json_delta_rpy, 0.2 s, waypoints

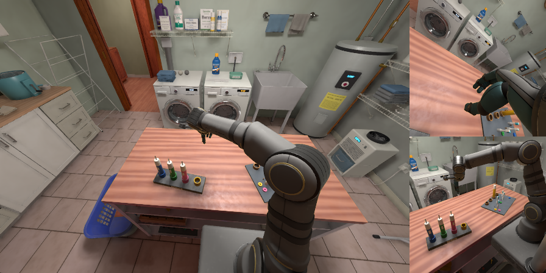R 502 199 257, -1 1 -100, 93 -36 -2, 35, tips 13 16 105, 20 63 105, 5 63 106. Base. Camera 22 167 724, 73 6 -68, 9 -100 0

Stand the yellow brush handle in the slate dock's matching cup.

{"arm": {"position": {"x": 18.8, "y": -75.8, "z": -6.0}, "rotation": {"roll": -0.4, "pitch": -0.6, "yaw": -17.5}, "thumb": {"thumb_x": 0.1, "thumb_y": -0.3, "thumb_z": 0.0}, "index": {"index_x": 0.0, "index_y": -0.5, "index_z": 0.0}, "middle": {"middle_x": 0.0, "middle_y": 0.1, "middle_z": 0.0}}}
